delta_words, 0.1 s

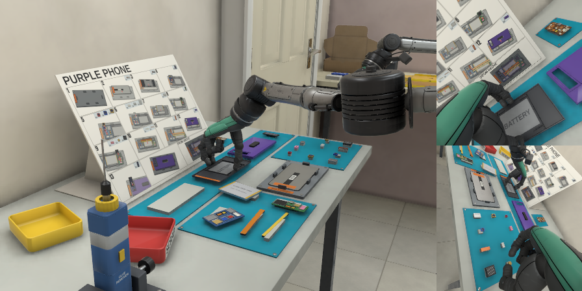R 388 312 1234, 0 100 0, -96 0 -29, 5, tips 18 32 107, 18 62 108, 6 43 74, -10 40 66, -21 39 60. L 14 386 1033, -1 100 0, 86 1 -50, 58, tips 14 -9 124, 23 -81 126, 7 -84 126, -10 -40 59, -21 -39 54. Base. Camera 1263, 0 31 95, 100 -1 0

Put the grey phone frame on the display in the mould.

R right 0 close 1t500500499i500499500m500500500r500500501l501500499 L right 5 up 9 near 1 tipaway 0 close 15t502479498i499509499m500510498r500499499l500499499 B500500500
